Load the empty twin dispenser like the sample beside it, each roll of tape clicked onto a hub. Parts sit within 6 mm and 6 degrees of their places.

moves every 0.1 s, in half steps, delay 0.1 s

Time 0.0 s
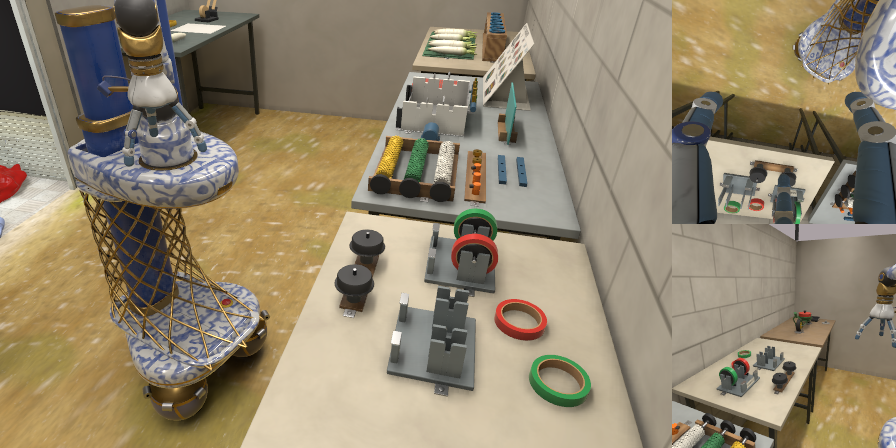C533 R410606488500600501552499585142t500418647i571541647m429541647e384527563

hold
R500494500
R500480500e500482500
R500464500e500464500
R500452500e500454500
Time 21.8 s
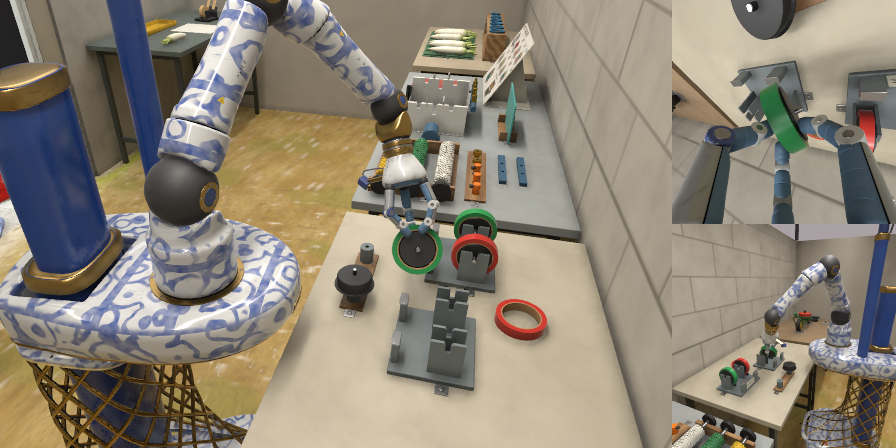C533 R541636453515589457590507544024t500482644i522513646m484506643e469530466

R551474425549524509500m510502496
R551478425549524509500
R551482425546522508500
R544488433542520506500
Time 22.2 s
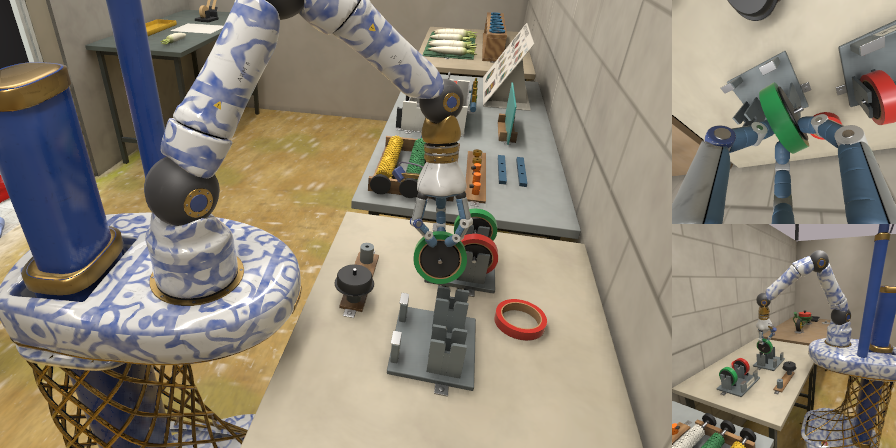C533 R550632441505599484595500531024t500482644i522513646m485507643e479526446

R538496444536518506500i484491493m508498496e541510446
R526506463525512503500
R514512479514506501500
R504510491506502501500i485490493
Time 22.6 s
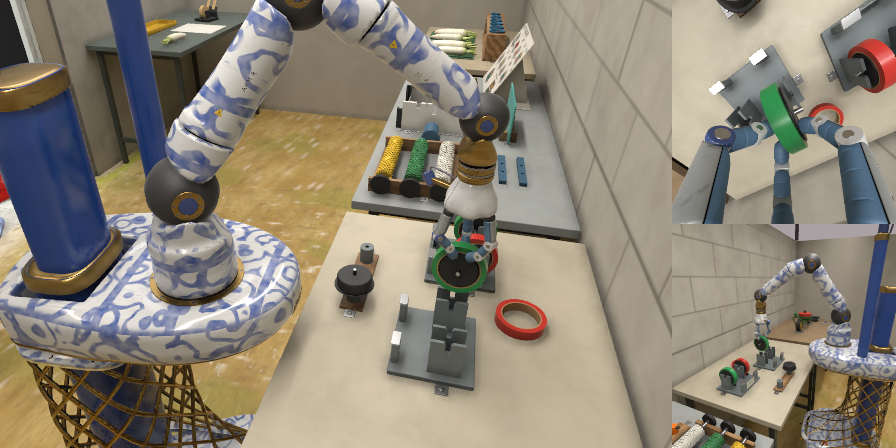C533 R556633433501600503598498522024t500482644i521514646m484505643e486528437

Ri486489493
R500500500
Rm509500497
hold
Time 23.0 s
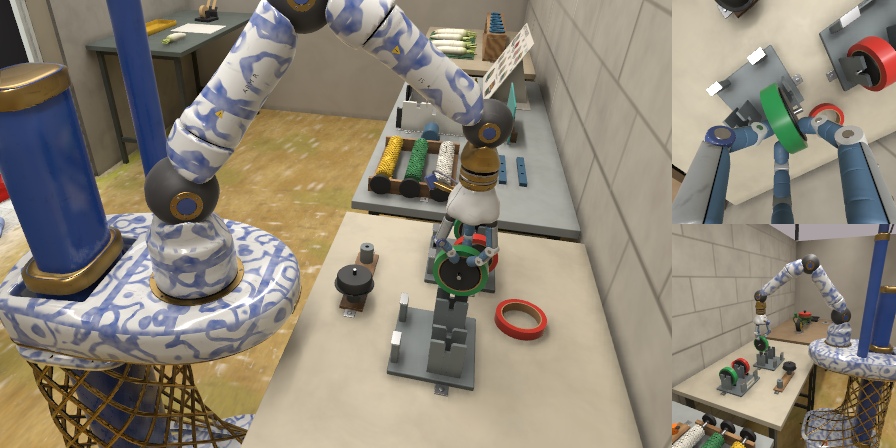C533 R556633433501600504598498522024t500482644i522513646m484505643e487528437

hold
R494508501502492500500
R491518504504484499500
R492534501504486499500
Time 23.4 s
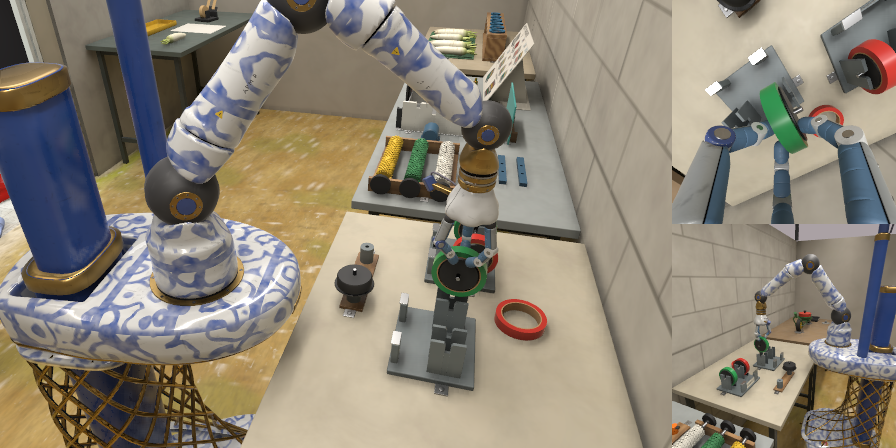C533 R555635433501600505596497527024t500482644i522513646m485505643e487528436

R494548501502492500500
R498554500502496500500i486489493m509501497
R500552500
R500546500
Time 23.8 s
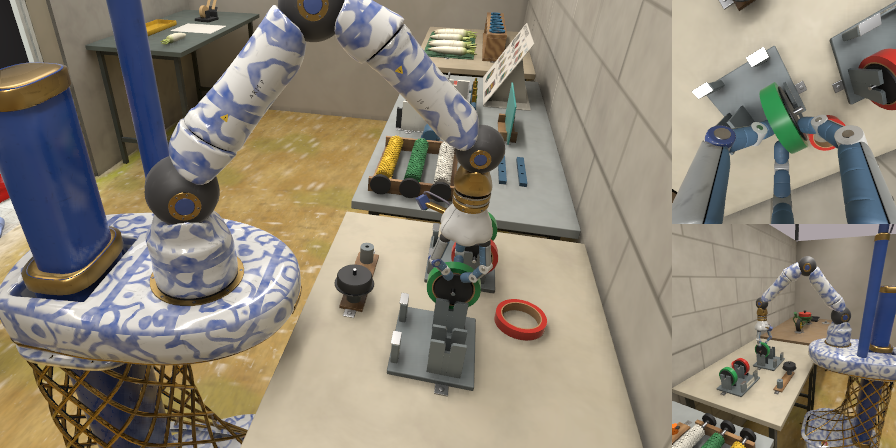C533 R554646433501600506595497531024t500482644i522513646m485505643e492532436

R500538500
R498530500
R498524500
R498516500m509502497
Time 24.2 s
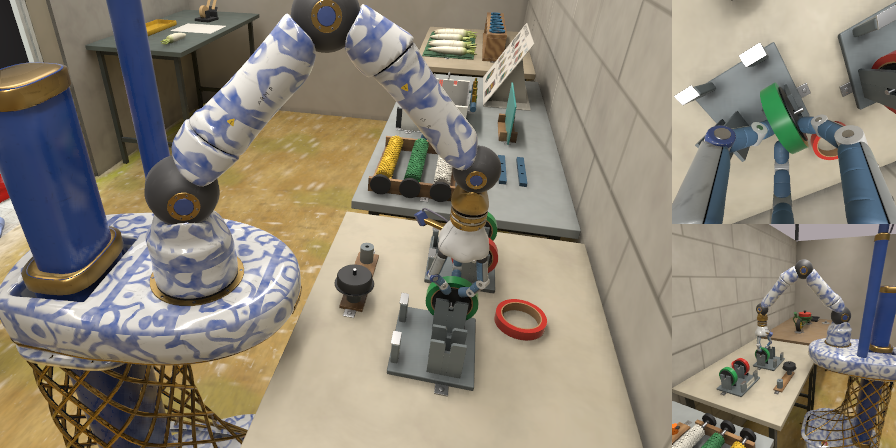C533 R554653433501600506595497531024t500482644i522513646m485505643e495535436

Ri486488493
Rt500507497
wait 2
Rt500503499i493494497m505501499
R500500500t500499500i499500500m500499500
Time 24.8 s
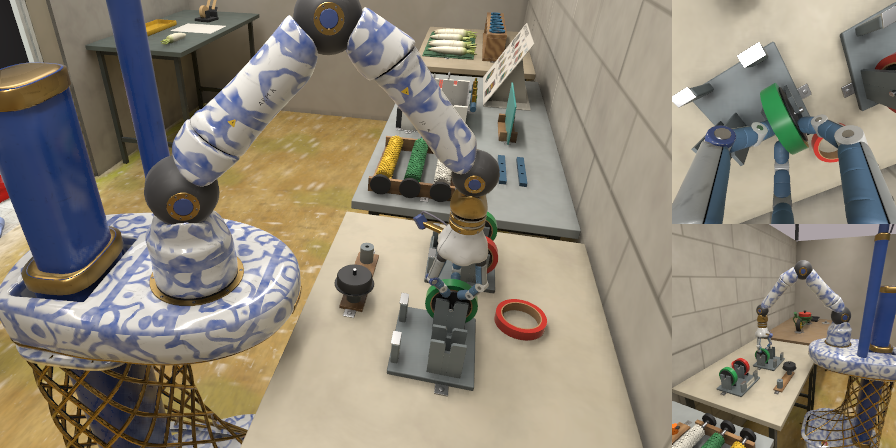C533 R554654433502600507595496530024t500482644i522513646m485505643e495535436

Ri501500500m499501500
R500498500i500499500m500501500
R500484500i500500499m499501500
R500466500t500499500i501500500m498501500
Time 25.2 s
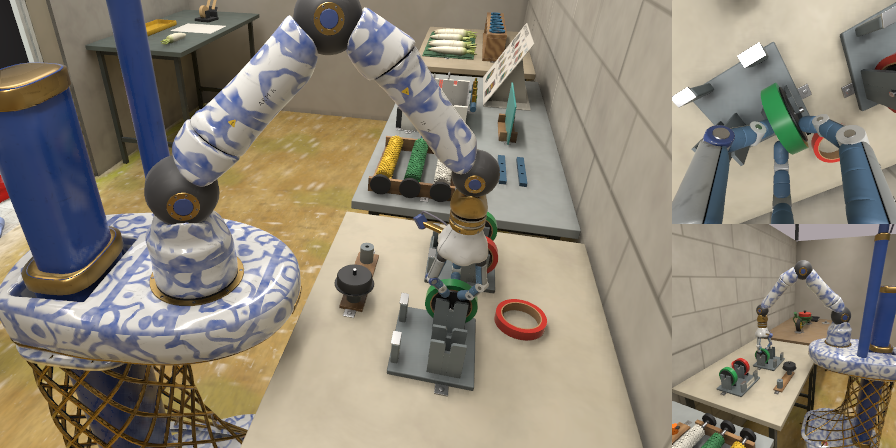C533 R554653433501600507595497531027t500480645i524514646m484505643e495534436

R506456501t500490501i506503500m491507502
R515460503498496500500t500483501i511506500m485511502
R538480507498492500500t500480501i515508500m482513502
R561504511496486501500t500480501i516509500m482513502
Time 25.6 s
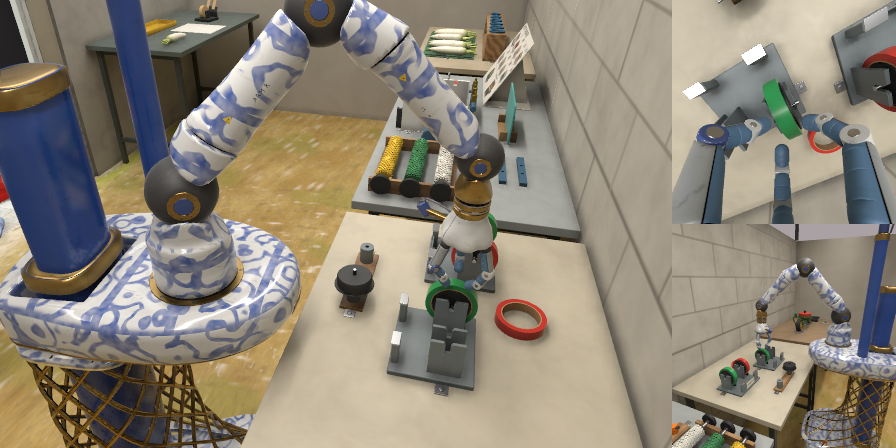C533 R557645434501600506595497532049t500468646i531518646m473513645e493533436

R588526514496482501500t500481501i516509500m482512501
R603542518496478501500t500482500i516509500m483511500
R607554517496478499500t500484500i515508500m484509500e576602512
R603560518496478499500i508505500m490506500
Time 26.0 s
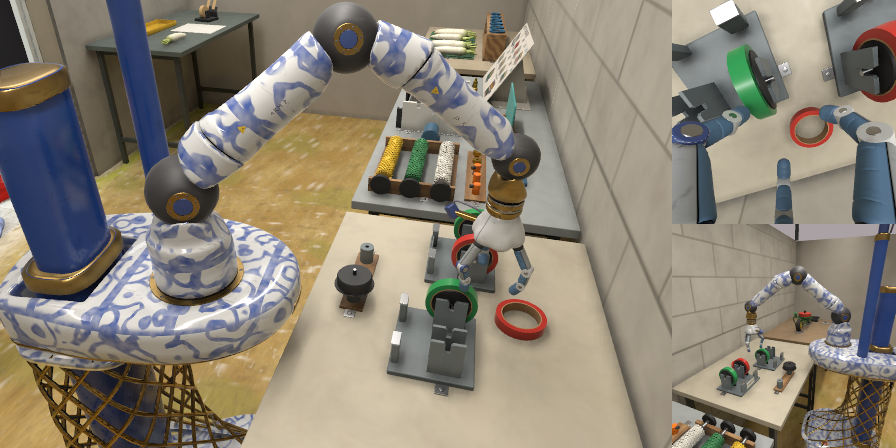C533 R578653437499600503588500547103t500441647i553530647m449529647e508550438

R588560516495480497500i503502500
R569558510497486496500t500498500
R542546506499492496500
R521534504500496498500
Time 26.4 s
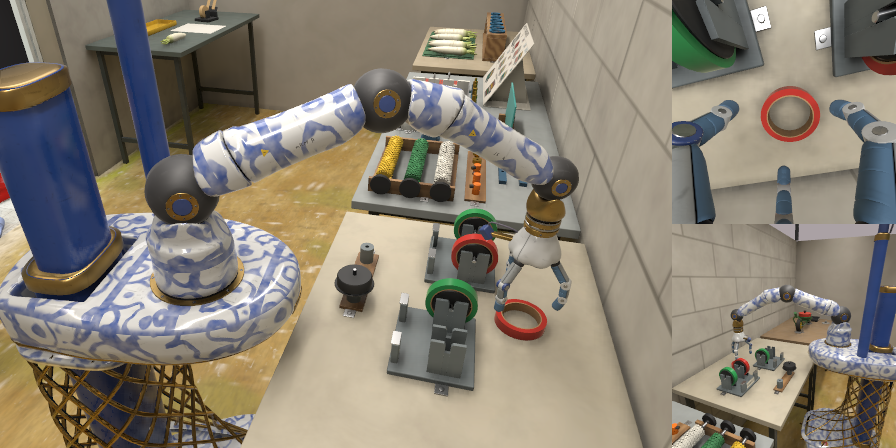C533 R592663439499600500583501556112t500436647i556532647m445532647e518571438

R509518502
hold
hold
hold
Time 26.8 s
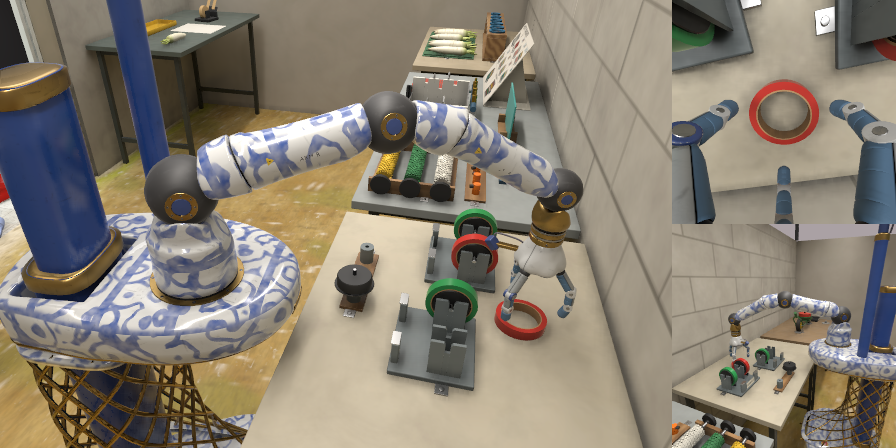C533 R594667440500600500583500556113t500435647i556532647m445532647e519573438

hold
R496516501
R494532503t500504500i498499500m502499500
R494540503t500506500i496498500m504498500
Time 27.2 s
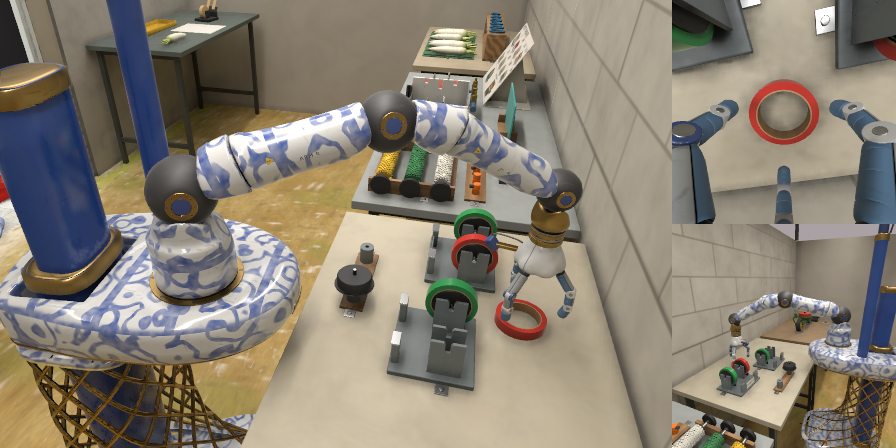C533 R593669440500600500583500556113t500436647i556532647m445532647e519574438

R498538500i496498500
R498534500i496498500m504498500
R500528500i496498500m504497500
R500516500t500501500i496498500m504497500
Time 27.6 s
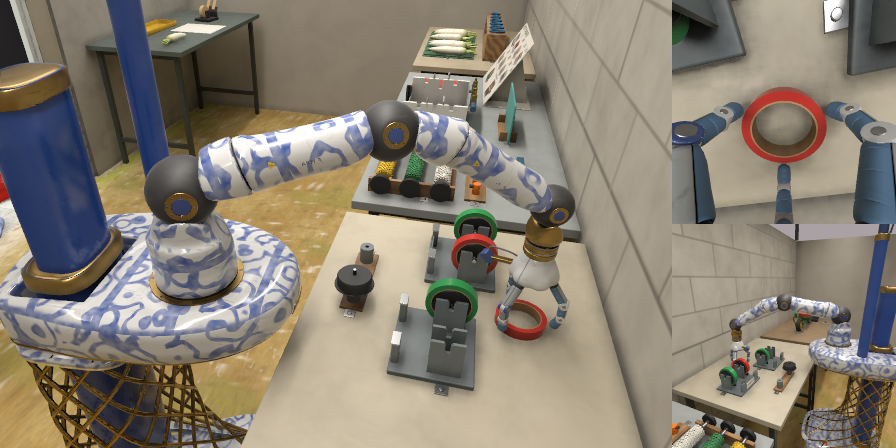C533 R593676440500600500583500556102t500441647i551530647m449530647e520579438

Rt500502500i496497500m504497500
Rt500503500i496497500m504498500
Rt500504500i496497500m505498500
Rt500499500i499499500m502500500
Rt500515499i480489497m520489497
Rt500531495i461478489m538478489
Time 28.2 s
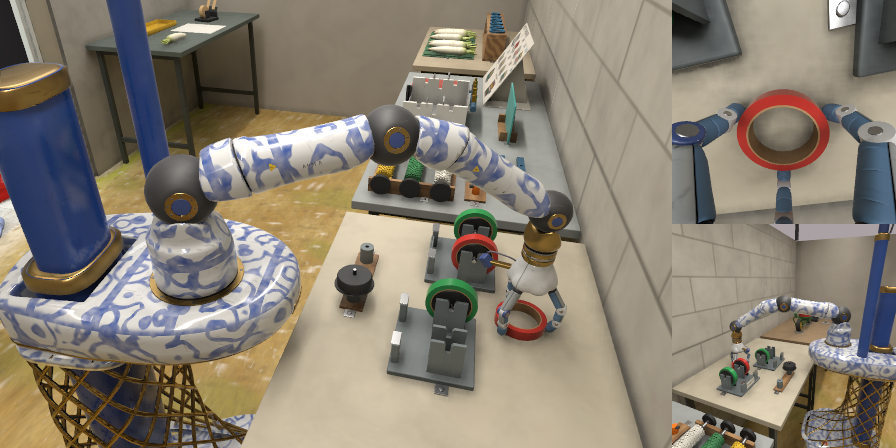C533 R593678440500600500583500556093t500444647i547527647m454526646e520579438

Rt500542490i450472479m548472479
R500496500
R500482500
R498460500t500540490
R492430501500498500500
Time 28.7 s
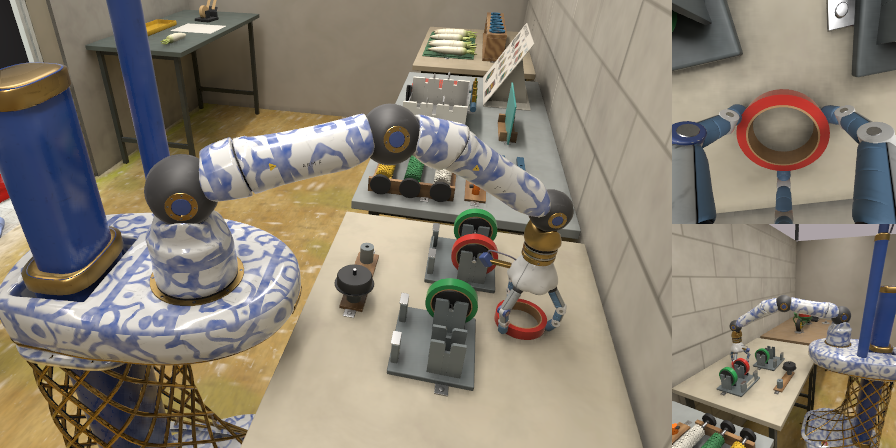C533 R593675440500600500583500556090t500445646i546527646m455526646e519576438

R480408504
R461392507500496500500
R441388511500494500500
R417400515500490502500e428384517
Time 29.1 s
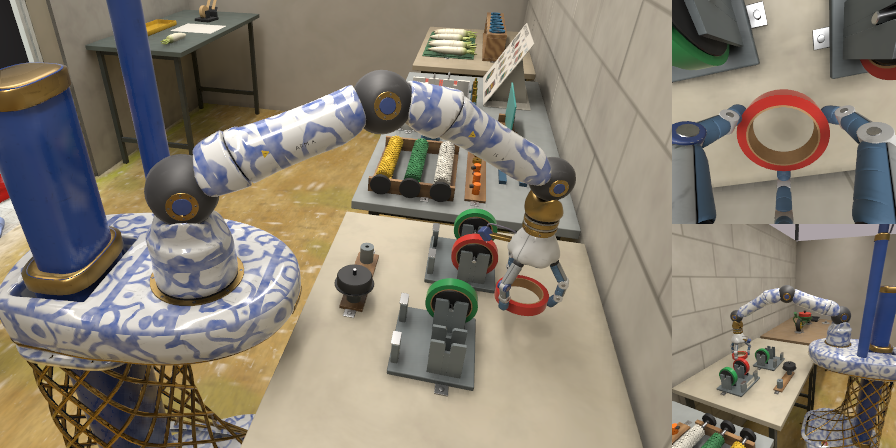C533 R587656441501600500581499558090t500446646i546527646m455526646e511556439

R398422519498488502500i452470479
R382446522498486502500
R374464521498486502500
R370482522500486502500
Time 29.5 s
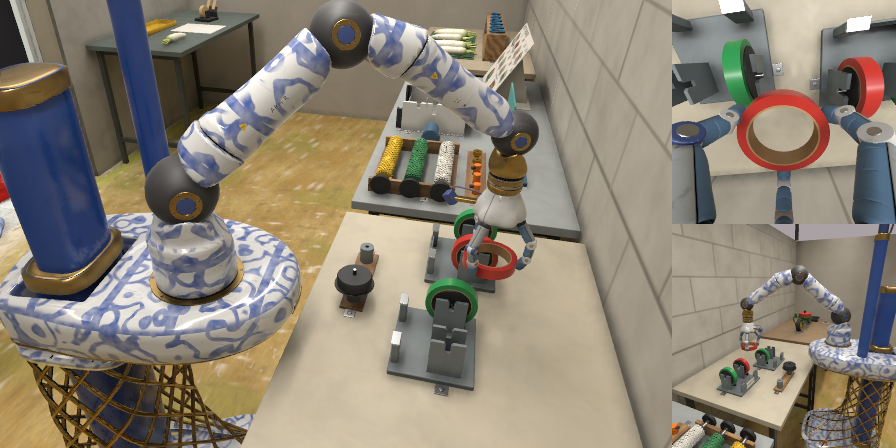C533 R565641445501600500576499565090t500446646i546527646m455526646e493534442

R368494524500486502500
R366504525499484504500
R366510525499484504500
R370518524500486502500
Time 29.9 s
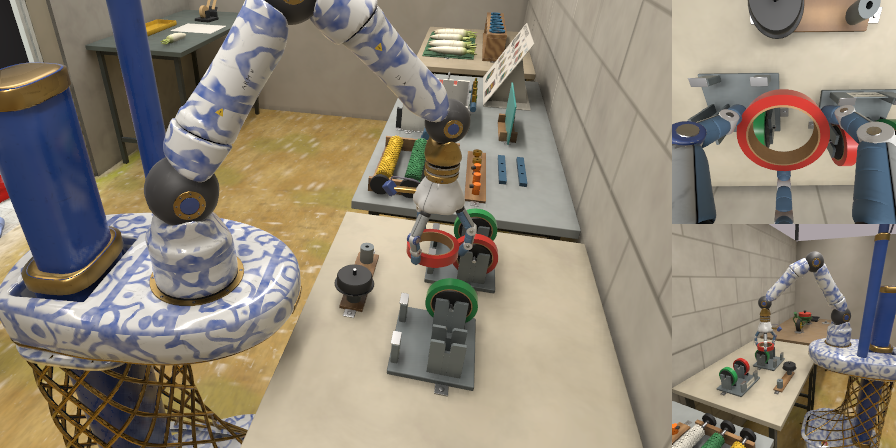C533 R538640450501600500568499573090t500446646i546527646m455526646e476522440

R374526523500486502500
R392538520500488502500
R415548516498490502500
R449544509
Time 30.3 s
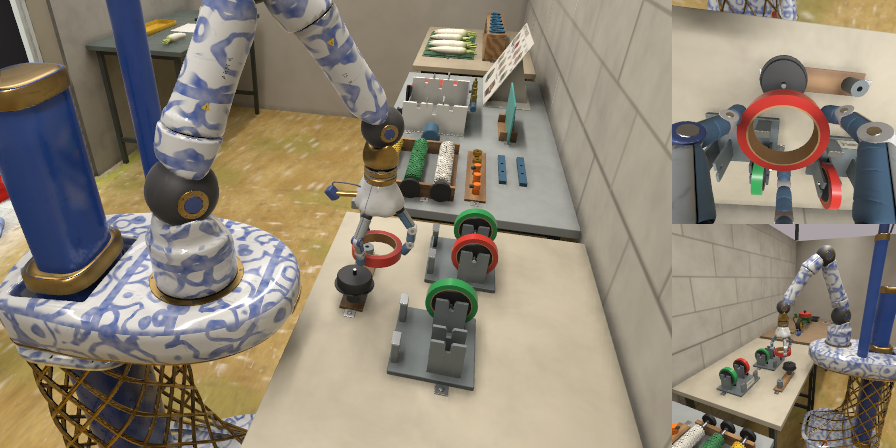C533 R512648455501600500561499579090t500446646i546527646m455526646e468519440

R476534504500498502500
R494520499
hold
hold
